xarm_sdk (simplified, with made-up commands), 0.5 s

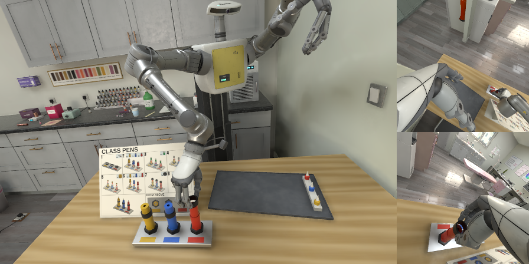R 641 -545 148, 0 0 -100, 44 -90 0, 29, tips 15 26 134, 26 72 135, 7 72 135, -11 47 60. L 693 -204 586, -42 -54 -73, -79 -17 59, 104, tips 9 10 133, 25 -112 135, 6 -113 135, -11 -113 131. Base. Camera 1109 -708 593, -83 38 -40, 46 88 -12
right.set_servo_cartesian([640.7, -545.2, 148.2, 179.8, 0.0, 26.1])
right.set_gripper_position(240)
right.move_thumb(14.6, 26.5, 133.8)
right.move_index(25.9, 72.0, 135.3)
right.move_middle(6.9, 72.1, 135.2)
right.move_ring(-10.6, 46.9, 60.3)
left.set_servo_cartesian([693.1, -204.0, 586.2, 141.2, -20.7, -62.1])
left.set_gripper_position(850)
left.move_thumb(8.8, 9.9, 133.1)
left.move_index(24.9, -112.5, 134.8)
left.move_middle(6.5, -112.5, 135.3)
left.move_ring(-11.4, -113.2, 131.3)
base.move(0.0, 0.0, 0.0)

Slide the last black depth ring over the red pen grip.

right.set_servo_cartesian([641.6, -546.2, 140.0, 179.9, 0.3, 10.4])
right.set_gripper_position(122)
right.move_thumb(14.6, 42.5, 129.8)
right.move_index(24.6, 63.2, 133.1)
right.move_middle(6.0, 64.9, 132.4)
right.move_ring(-10.6, 47.0, 60.3)
left.set_servo_cartesian([693.9, -203.8, 585.9, 141.2, -20.7, -62.1])
